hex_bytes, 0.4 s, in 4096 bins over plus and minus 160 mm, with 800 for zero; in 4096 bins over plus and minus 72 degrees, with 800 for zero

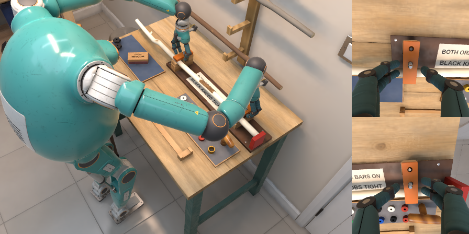R 279 1014 802, 2 100 -1, 57 -2 -82, 43, tips 0 -30 145, 12 30 146, -12 30 146. L 24 1017 1135, -1 100 -1, 56 0 -83, 43, tips 0 30 145, 12 -30 146, -12 -30 147. Base. Camera 1849, 0 80 60, 100 0 0

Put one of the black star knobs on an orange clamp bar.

8038037668008008009DF8007F480E8008008008008008008008008008008008009EA8008008008007F3801800800800800800800
